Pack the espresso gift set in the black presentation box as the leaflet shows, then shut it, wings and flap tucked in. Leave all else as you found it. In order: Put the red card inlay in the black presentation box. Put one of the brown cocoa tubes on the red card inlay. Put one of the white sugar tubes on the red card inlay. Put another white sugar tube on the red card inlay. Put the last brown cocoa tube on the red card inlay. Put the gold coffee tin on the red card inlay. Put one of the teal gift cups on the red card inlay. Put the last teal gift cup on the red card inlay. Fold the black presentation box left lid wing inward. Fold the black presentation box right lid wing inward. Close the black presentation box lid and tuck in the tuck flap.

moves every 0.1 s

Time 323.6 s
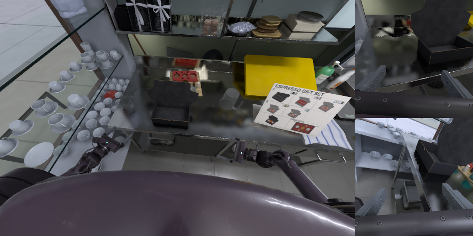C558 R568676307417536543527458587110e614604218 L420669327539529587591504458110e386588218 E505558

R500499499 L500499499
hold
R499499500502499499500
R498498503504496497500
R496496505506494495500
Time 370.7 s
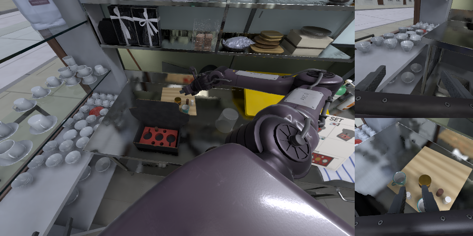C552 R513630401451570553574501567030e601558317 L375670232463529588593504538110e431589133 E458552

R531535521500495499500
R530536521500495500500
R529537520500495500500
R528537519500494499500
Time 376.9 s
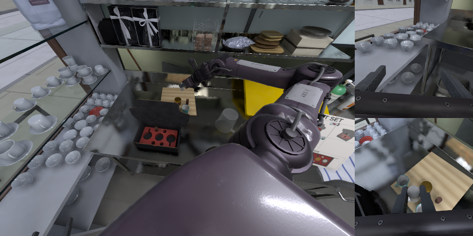C552 R508617401446571546565500576022e599555319 L375670232463529588592504538110e431589133 E458552

R469466471
R468468470
R467471468
R466474467499501500500
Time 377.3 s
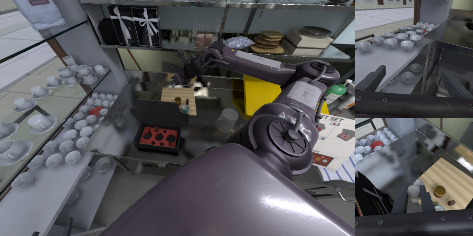C552 R494603388446571546565500576022e597554321 L375670232463529588592504538110e431589133 E458552

R465479466
R464483464500501500500
R465488462500503500500
R465495461500503500500e468487522
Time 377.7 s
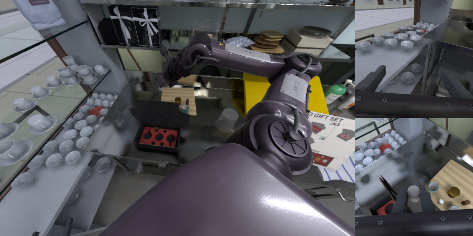C552 R478596372448571547567500574022e588551330 L376670232463529588592504538110e431589133 E458552

R467505461500504500500
R470514462500505500500
R477528466500506500500
R485538471500507500500
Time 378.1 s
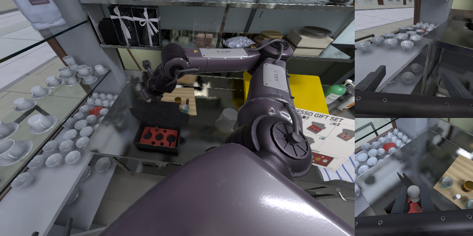C552 R465602356452571551572500569022e571547339 L376670232463529588592504538110e432589133 E458552

R495546479500508501500
R503550486500510501500
R511551493500511500500
R515550498500512500500e482517505
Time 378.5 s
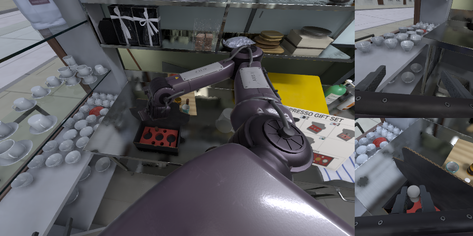C552 R465624349460571558582500557022e558554343 L376670232463529588592504538110e432589133 E458552

R519550503500513500500e486517502
R522549505500514500500e490521502
R525548507500515500500e491522499
R526546509500515500500e492520499
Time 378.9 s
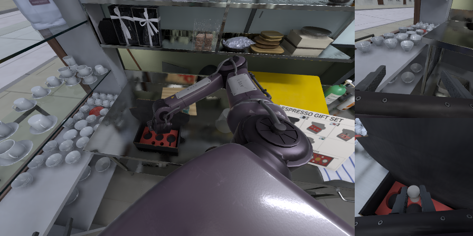C552 R474647351473571565592500538022e553563343 L376671232463529588593504538110e432589133 E458552

R524544510500513500500
R519540508500511500500
R511530504500507500500
R504519500
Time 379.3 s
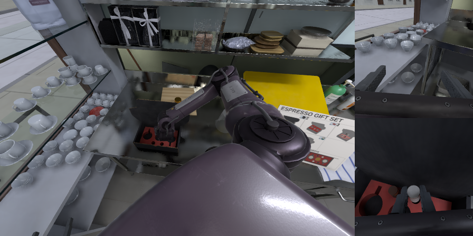C552 R481665355485571569597500522022e549570342 L376671232463529588592504538110e432589133 E458552

R501509499
R501502499
hold
hold
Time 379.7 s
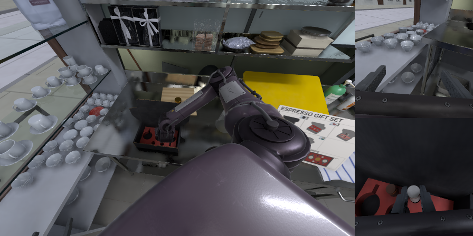C552 R482667355485571569598500522022e549570342 L376671232463529588593504538110e432589133 E458552

hold
hold
R501500500
R502500500
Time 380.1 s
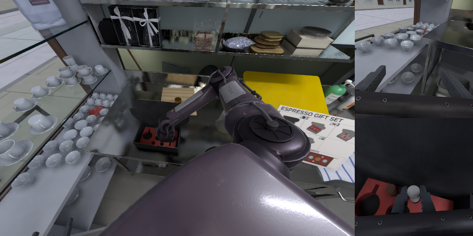C552 R482667355485571569597500522022e549570342 L376671232463529588593504538110e432589133 E458552

hold
hold
hold
hold
hold
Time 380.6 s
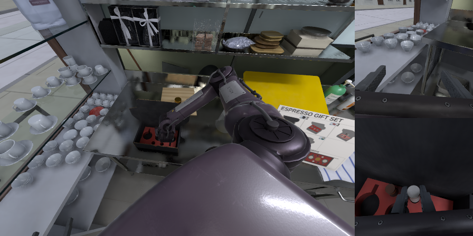C552 R482667355485571569597500522022e549570342 L376671232463529588593504538110e432589133 E458552

hold
hold
hold
R501501500500500501500
R500503501
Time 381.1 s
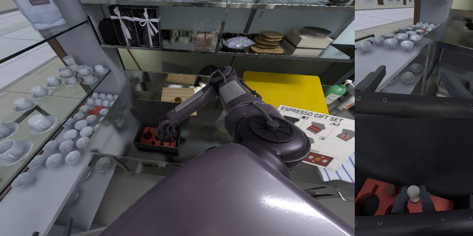C552 R482667355484571569597500522022e549570342 L376671232463529588593504538110e432589133 E458552

R500504501
R501505500
R501505499
R501505499
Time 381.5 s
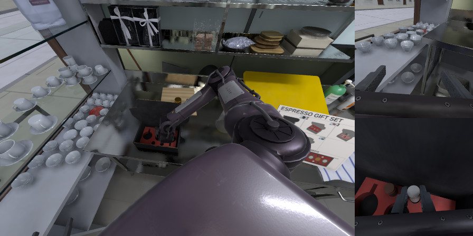C552 R482670355484571569597500522022e547570342 L376671232463529588593504538110e432589133 E458552

R501505500
R501505500
R501504499
R501504499
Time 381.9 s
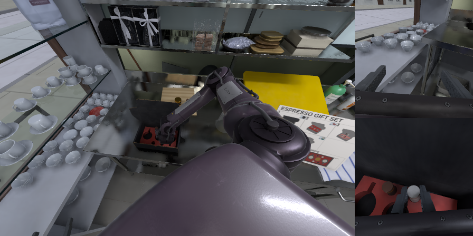C552 R482672355484571569597500522022e546571342 L376671232463529588593504538110e432589133 E458552

R501505500
R501505500
R502505499
R502505499
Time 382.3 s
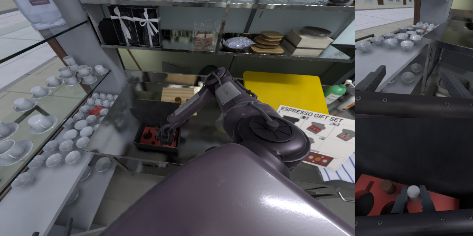C552 R482674355484571569598500522022e545572342 L376671232463529588593504538110e432589133 E458552

R501503500
hold
hold
hold
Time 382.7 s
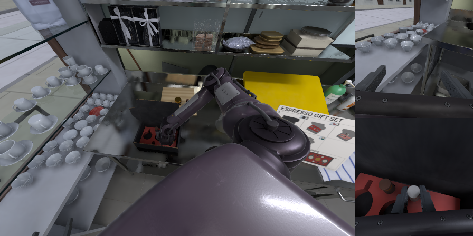C552 R482675356484571569597500522022e544572342 L376671232463529588593504538110e432589133 E458552

hold
hold
hold
R501499500500500500510
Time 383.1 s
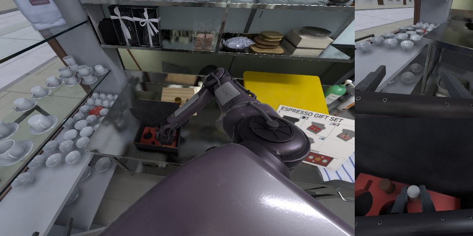C552 R482675356484571569597500522022e544572342 L376671232463529588593504538110e432589133 E458552

R501499500500500500508
hold
hold
hold
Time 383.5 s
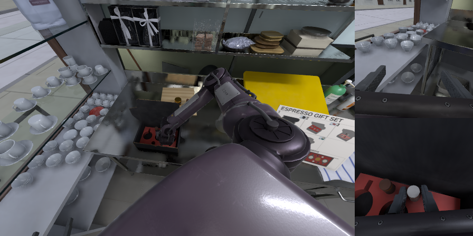C552 R482675356484571569597500522032e544572342 L376671232463529588593504538110e432589133 E458552

hold
hold
hold
R501499499
R501498499
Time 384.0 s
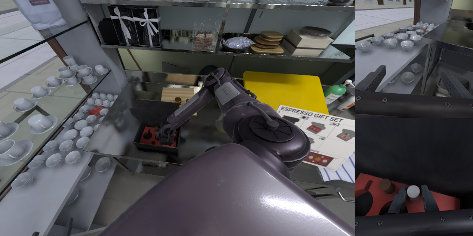C552 R482675355484571569597500522030e544572342 L376671232463529588593504538110e432589133 E458552

R501495500
R501489500
R501477498499499500500
R501463496496498499500e518487502
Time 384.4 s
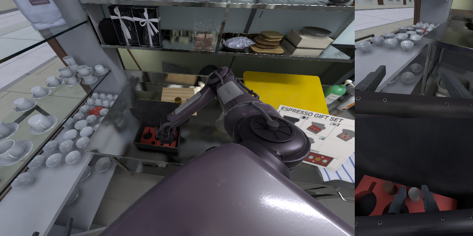C552 R482670355484571568597500523030e548570342 L376671232463529588593504538110e432589133 E458552

R499454493492497499500e520484501
R498450491490495498500e518482500
R499448491490494497500e515479501
R500447492490493496500e514478500
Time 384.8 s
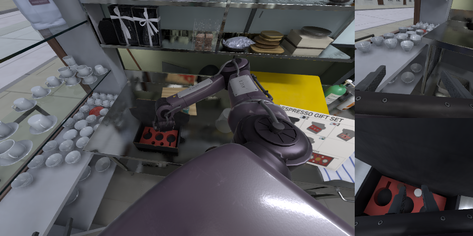C552 R480648351481580556595501530030e557561343 L376670232463529588592504538110e432589133 E458552

R501448493490493496500e512474499
R501447495490493496500e509468499
R502447499491493496500e511463496
R504447502492492496500e511460493
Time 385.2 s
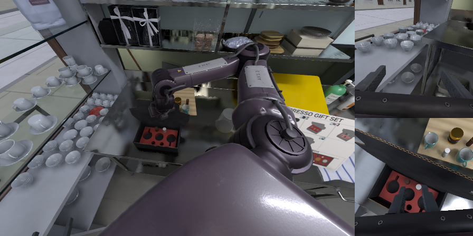C552 R481624350480588542591501541030e563548342 L376671232463529588593504538110e432589133 E458552

R505447505493492496500e512463491
R507448510494493497500e513468489
R510452518495493497500e515473488
R514458527497492498500e515478487
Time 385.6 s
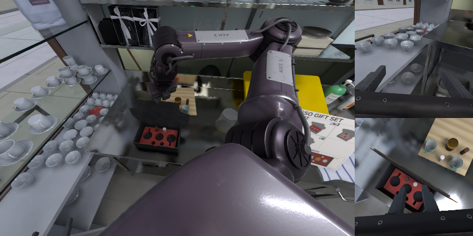C552 R483602355481593532586500551030e570534337 L376670232463529588593504538110e432589133 E458552

R517473535498492499500e516485488
R520494541499493499500e515499493
R521515542500493500500
R519530538501493501500
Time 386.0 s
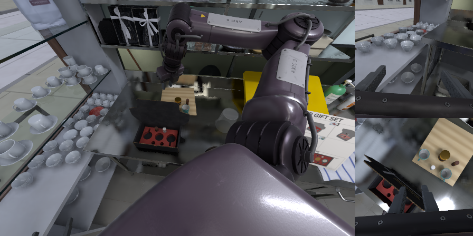C552 R491598372478594527579501561030e577533334 L376671232463529588593504538110e432589134 E458552

R516539532503493502500
R514543526504493503500e512527499
R512546522504494504500e513531498
R511547521505494504500
